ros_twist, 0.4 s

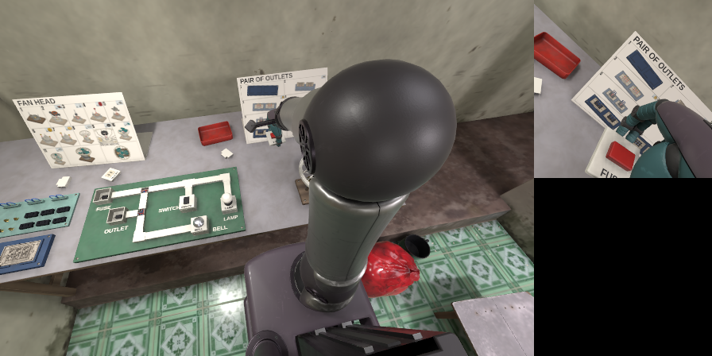R 514 5 1086, 9 -7 -99, 99 6 9, 53, tips 15 12 124, 24 81 125, 6 81 125, -10 43 55, -22 42 51. Base. Camera 11 138 1607, 54 -11 -84, -20 -98 0

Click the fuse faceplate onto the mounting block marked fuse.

twist: {linear: {x: -0.001, y: 0.001, z: 0.000}, angular: {x: 0.00, y: 0.00, z: 0.00}}
gripper: {position: 0.038}
thumb: {thumb_x: 0.000, thumb_y: 0.000, thumb_z: 0.000}
index: {index_x: 0.000, index_y: 0.000, index_z: 0.000}
middle: {middle_x: 0.000, middle_y: 0.000, middle_z: 0.000}
ring: {ring_x: 0.000, ring_y: 0.000, ring_z: 0.000}
little: {little_x: 0.000, little_y: 0.000, little_z: 0.000}
cmd_vel: {linear: {x: -0.004, y: 0.279}, angular: {z: 0.000}}
